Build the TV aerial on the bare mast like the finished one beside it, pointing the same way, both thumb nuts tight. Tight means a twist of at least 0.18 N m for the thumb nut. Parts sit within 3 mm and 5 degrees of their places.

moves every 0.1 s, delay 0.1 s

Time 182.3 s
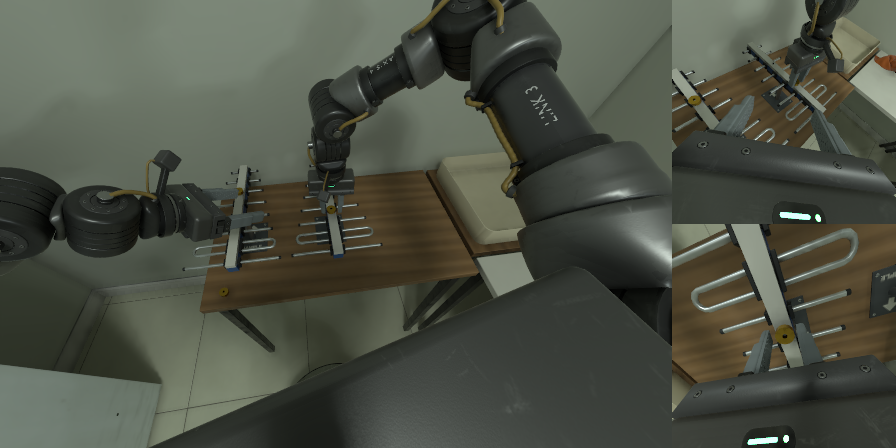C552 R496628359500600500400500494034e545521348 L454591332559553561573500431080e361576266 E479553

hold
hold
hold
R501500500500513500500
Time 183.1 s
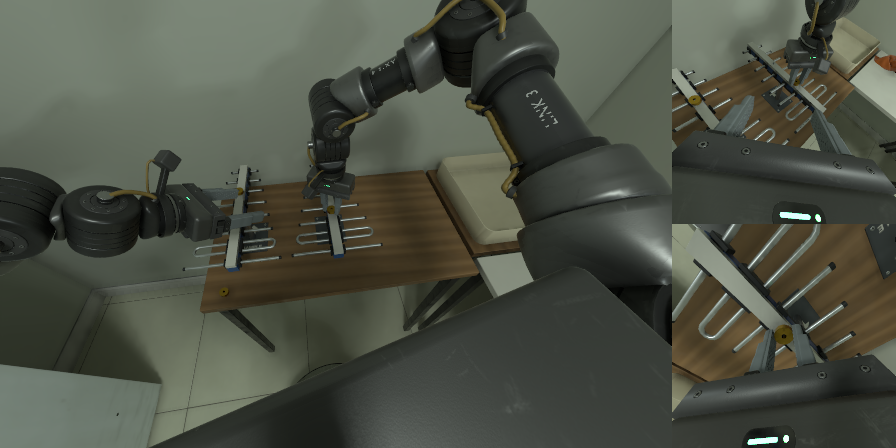C552 R496628359500600500410500544024e546524348 L454591332559553561573500431080e362576266 E479553

R501500500500560500500
R501500500500559500500
R501500500500559500500
R501500500500559500500
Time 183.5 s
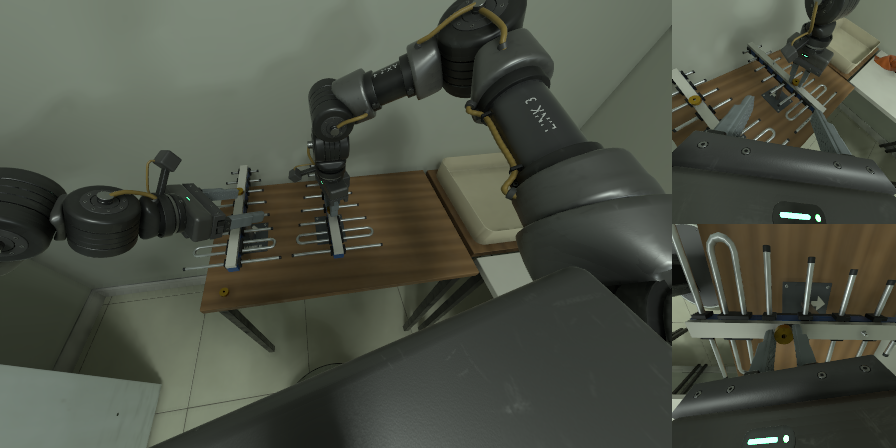C552 R496628359500600500471500596024e549528350 L454591332559553561573500431080e362576266 E479553

R501499500500559500500
R501499500500559500500e504509502
R501499500500559500500
R501499500500559500500
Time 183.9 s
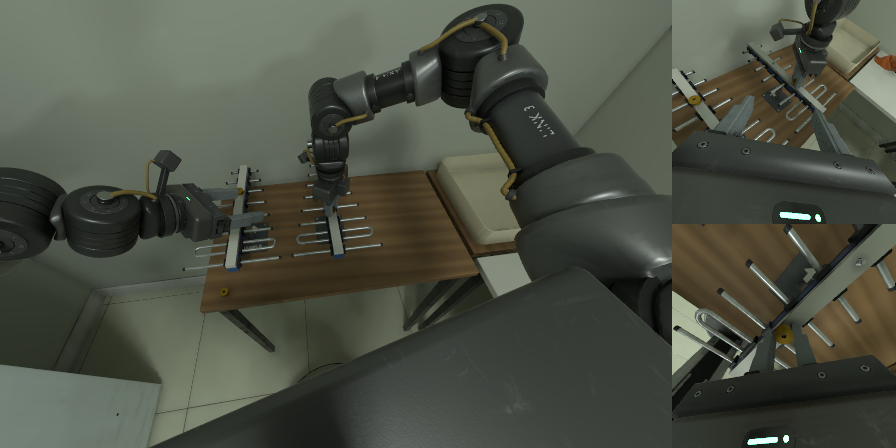C552 R496628359500600500551500586024e550533351 L454591332559553561573500431080e362576266 E479553

R501499500500559500500e502504501
R501499500500560500500e500499500
R501499500500559500500
R501499500500559500500e498497499
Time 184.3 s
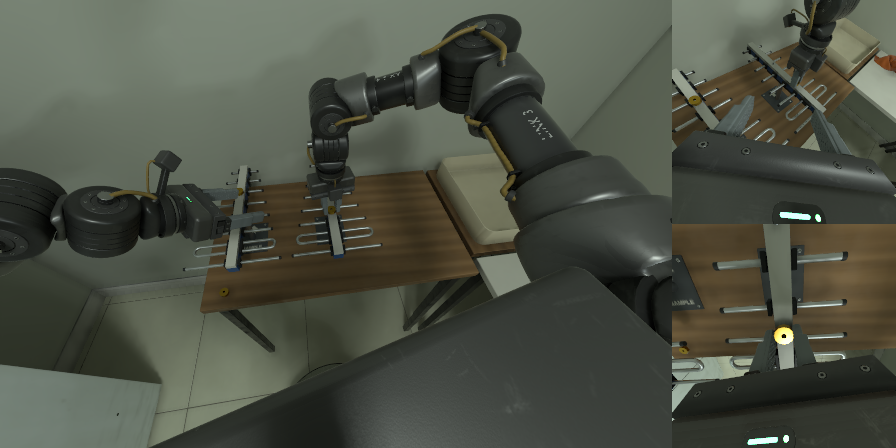C552 R496628359500600500598500520024e551535351 L454591332559553561573500431080e362577266 E479553

R501499500500559500500
R501499500500559500500e500501500
R501499500500560500500e500498500
R501499500500560500500
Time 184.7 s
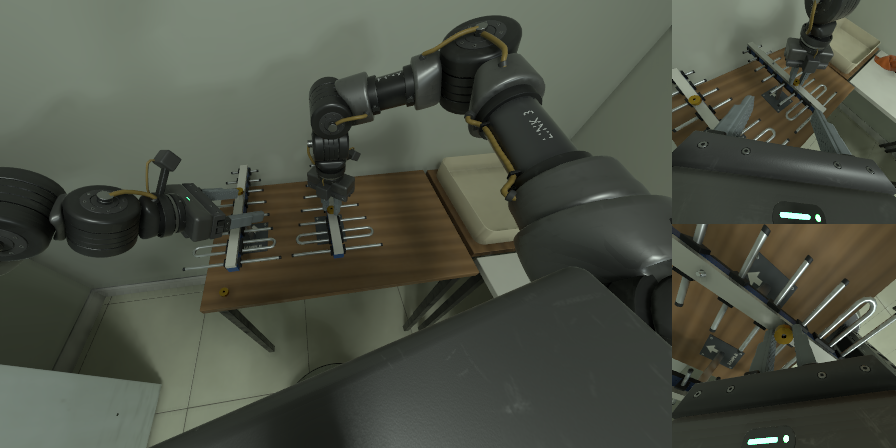C552 R496628359500600500581500441024e552536351 L454591332559553561573500431080e362576266 E479553

R501499500500559499500e500500500
R500499499500559500500e498497499
R500499499500559500500
R500499500500559500500e500499500
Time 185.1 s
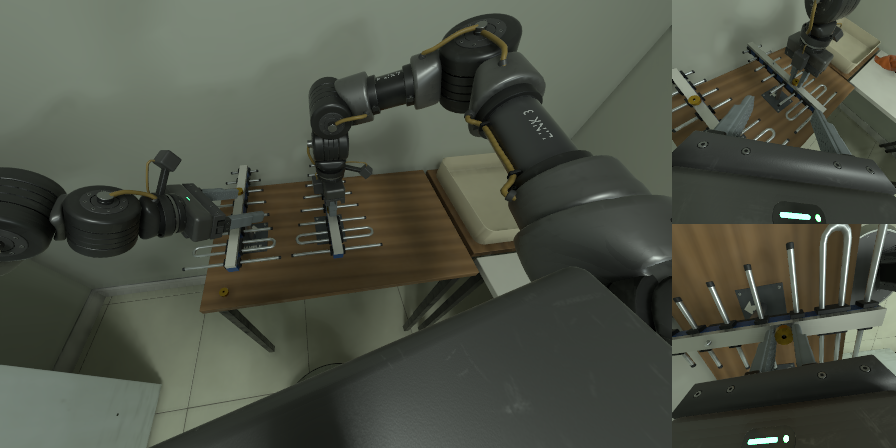C552 R496628359500600500511500401023e551535351 L454591332558553561573500431080e361576266 E479553

R500499500500559500500e500498500
R500499500500559500500
R500499500500559500500e500501500
R500499500500555500500e498496499
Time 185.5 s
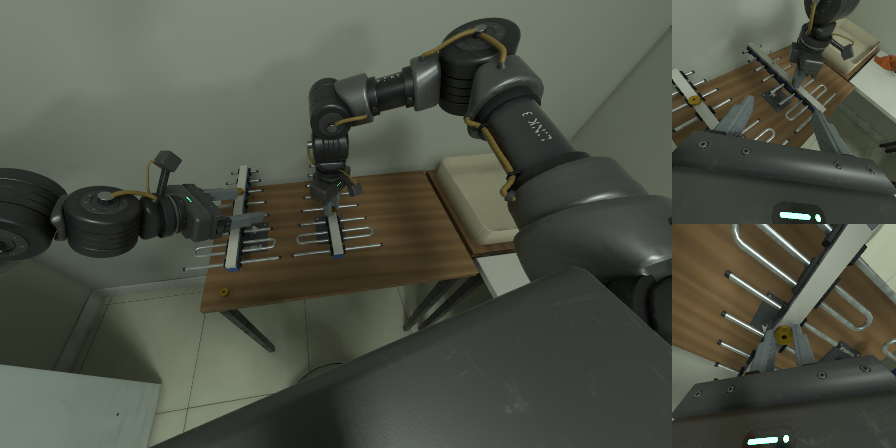C552 R496628359500600500434500425023e551536352 L454591332559553561573500431080e362577266 E479553

R500499500500549500500
R501499500500535500500
R501499500500517500500
R501499500500505500500
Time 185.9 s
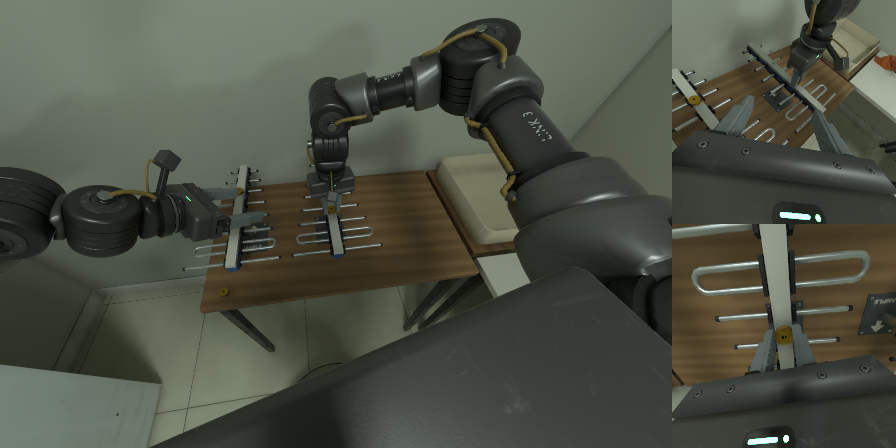C552 R495628359500600500403500475023e552536351 L454591332559553561573500431080e362576266 E479553

hold
hold
R501499501500500500510
hold
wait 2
